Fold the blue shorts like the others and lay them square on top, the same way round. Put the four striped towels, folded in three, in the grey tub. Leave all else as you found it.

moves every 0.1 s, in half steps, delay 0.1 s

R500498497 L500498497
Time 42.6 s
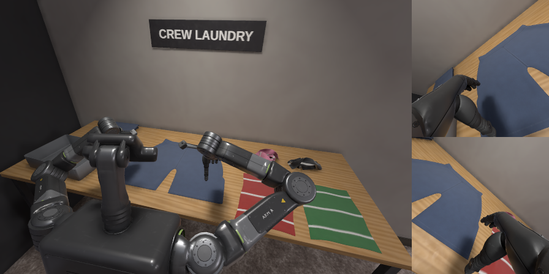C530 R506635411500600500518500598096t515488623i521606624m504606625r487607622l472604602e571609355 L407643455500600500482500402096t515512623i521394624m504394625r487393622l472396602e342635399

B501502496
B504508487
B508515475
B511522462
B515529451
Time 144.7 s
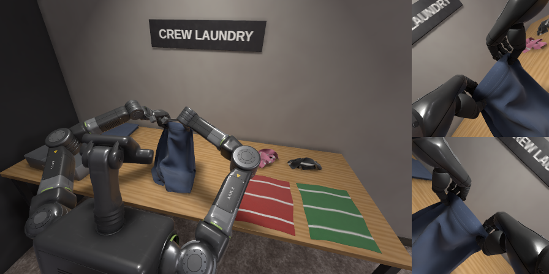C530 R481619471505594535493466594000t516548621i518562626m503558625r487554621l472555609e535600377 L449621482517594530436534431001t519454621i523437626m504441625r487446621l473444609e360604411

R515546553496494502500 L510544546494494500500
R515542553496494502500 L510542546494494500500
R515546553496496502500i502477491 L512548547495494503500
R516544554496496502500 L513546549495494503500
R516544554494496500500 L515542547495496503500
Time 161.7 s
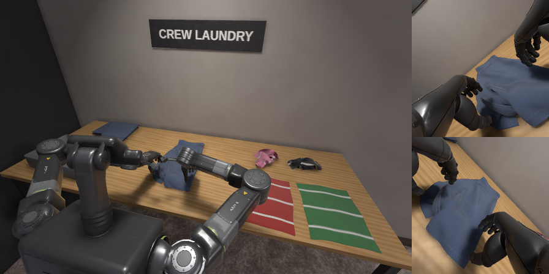C530 R479669437500600501502499600060t515510625i521584626m504584626r487584622l472587610e546619368 L439665450512594532469534411060t515491624i521415626m504416625r487416621l472413610e346615409

R493546499502500501500 L515548498
R496540499 L511544496
R498530499 L508534497
R500520497 L503524497
R500510497 L501510498
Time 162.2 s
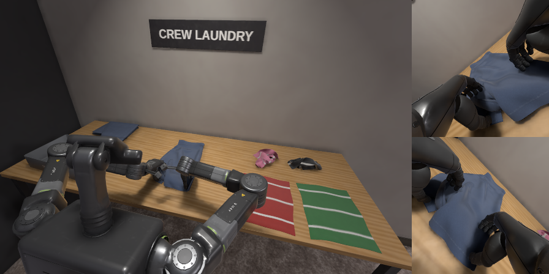C530 R478679438500600502503498600060t515510625i521584626m504584626r487585622l472587610e545625370 L442677450512594532469534411060t515491624i521415626m504416625r487416621l472413610e351621412

hold
Rr501500500
hold
Rt501499500
L500504500502500501500
R501508496 L498504499
L494504498t501502501
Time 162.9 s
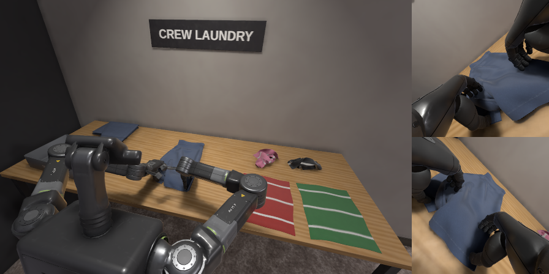C530 R478679438500600502503498600060t515509624i521584626m504584626r488585622l472587610e545625370 L442677450511594532469534411059t514490624i521415626m504416625r487416621l472413610e351622412

Rm501501500 L488504495
Rr499500500 L484504494
Rm501501499 L478504494
Ri500501499 L474504493t498506500e479496490
L473504492t498507499
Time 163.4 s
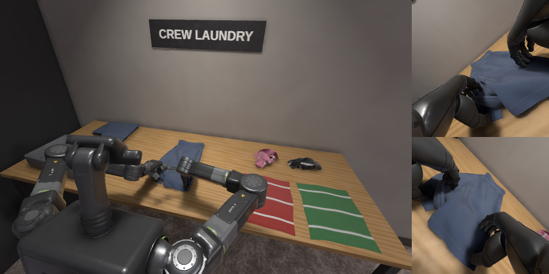C530 R478679438500600502503498600060t515510624i521584626m505585625r487585621l472587610e545625370 L439677449511594532469534411056t517487625i521415626m504416625r487416621l472413610e349622411

L471504493t497508499
L471504493t497508499
Rt501499500i500500501m499500501 L470502495t497508500
L471502496t497508500
Rm499499501r500499500 L471504496t497508500
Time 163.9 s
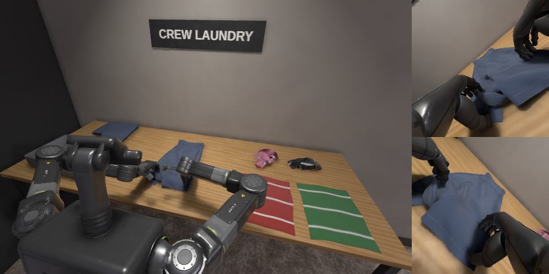C530 R478679438500600502503498600061t515510624i521585625m504585625r487585621l472587610e545625370 L432677448511594532469534411059t516490624i521415626m504416625r487416621l472413610e342622408

L471504496t496507500
L470504498
Rt501498500 L472504499
L472506499t497506499
Ri500499500 L470506501
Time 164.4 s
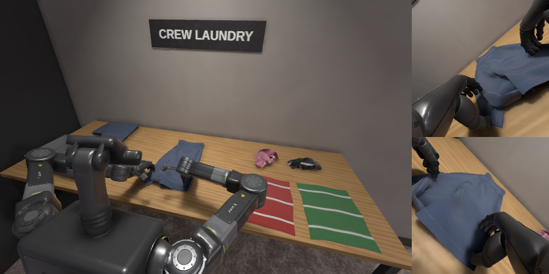C530 R478679438500600502502498600060t515509624i521585626m504584626r487585621l472587610e545625370 L426677448512594532469534411061t515491625i521415626m504416625r487416621l472413610e335622404

L470506501t499499500i500501500m500501500r500505500l500504500e476498482
L473504500t500493500i499503499m501503499l500506500
Ri501500499r501500501 L476504500r500505500l500506499
L480502501i500503500m500503500r500504500l500504499
Rm500500499 L486500501t498507500i500498500m500497500r500495500l500496500
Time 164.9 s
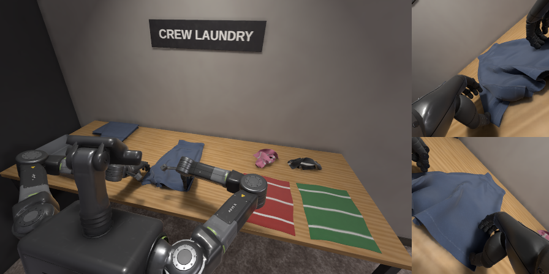C530 R478679438500600502502498600060t515509624i521584625m504584626r488585622l472587610e545625370 L419678448511594532469534411050t516484624i521418625m504419624r487421622l472420609e330622399

Lt498510500
Ri500500501 L497500500t498511500m500497500l501496500
Rt501499501 Lt498510500i500499500l500498500
Rm500500501r499500500 Lt497510500l500498500
Ri499500500 Lt497510500
Lt497510500
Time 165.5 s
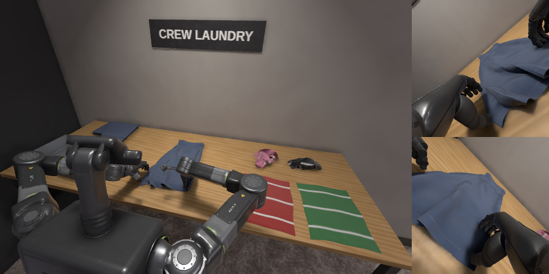C530 R478679438500600502502498600060t515510625i521584626m504584625r488585622l472587610e545625370 L418677449511594532469534411058t516489624i521416625m504416625r487416622l472413609e328622398

hold
L497502497t496510500
Ri500501500r500500499 L498494496
Rt501499500 L500486497
Rt501498500r500499500 L501472498
Rt501503500i500497500m500498500r500494500l500494500 L506460500t501497500
Rt501506500i500496500l500493500 L513454498t502493500
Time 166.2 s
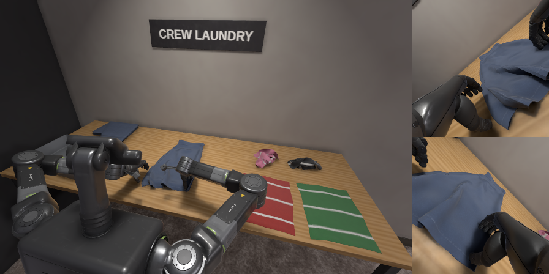C530 R478679438500600501502499600060t515509625i521584626m504584625r488585621l472587610e545625370 L418675448511594532469534411068t513498624i521416625m504416625r487416622l472413609e328621398

Rm500498500r500495500 L521456497
Rt501504500m500498500r500496500l500497499 L535460496e528470519
L552466495t501498500
Rt501502500r500497500l500498500 L562476493
Rm500499500 L563488491
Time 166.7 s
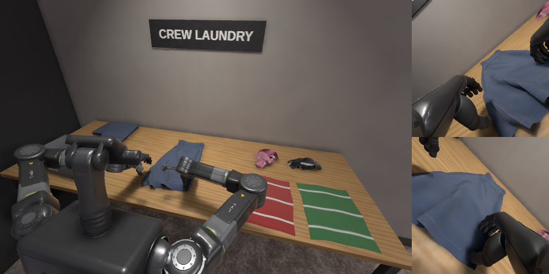C530 R478679438500600501502499600056t514511625i521581626m504582625r488578621l472579609e545625370 L425664448511594532469534411061t514492624i521416625m504416625r487416622l472413609e334615401

L562504490
Rt500502500 L559518490e560502534
Rr500498500 L548530491e550508528
Rt501501500 L529538494e534516519
Rl500499500 L514540496
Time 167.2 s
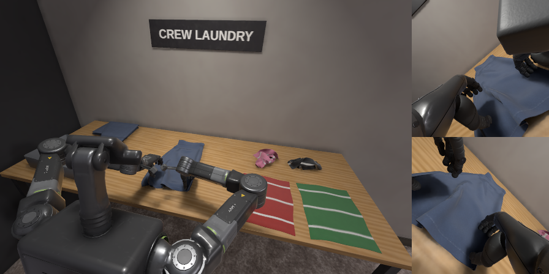C530 R478679438500600501502499600056t514510624i521581626m504581625r488577621l472578609e545625370 L439666446511594532469534411060t515491624i521416625m504416625r487416622l472413609e348615410

L504540498
L501534498
L500526497
L497514497
L493506499
